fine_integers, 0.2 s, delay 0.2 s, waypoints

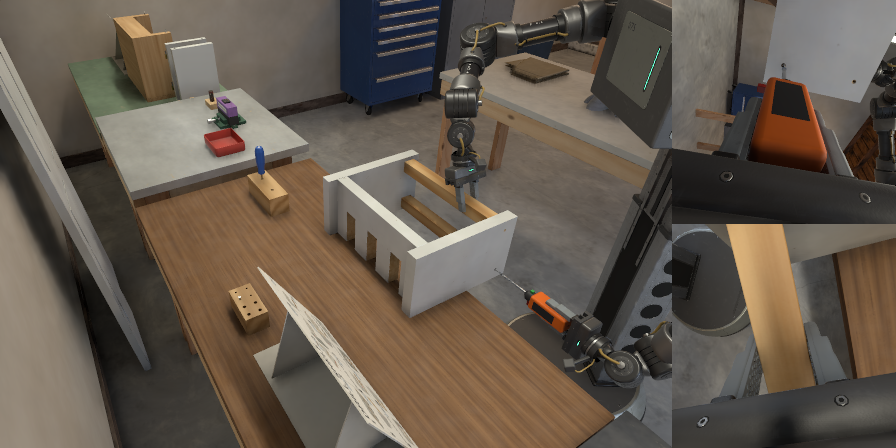R 463 12 170, -18 29 -94, 84 55 0, 38. L 287 285 33, 53 -85 0, 0 0 100, 42. Base. Camera 786 1167 937, 4 -81 -59, -100 -4 -1
46266,1155,17015,-13477,-24873,-2381,3780,28658,28523,3253,15285,4377,4441,4180,0,0,0

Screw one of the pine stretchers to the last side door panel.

46128,1110,17026,-13475,-24858,-2374,2783,28634,28404,3338,15154,4351,4452,3181,16,1,6
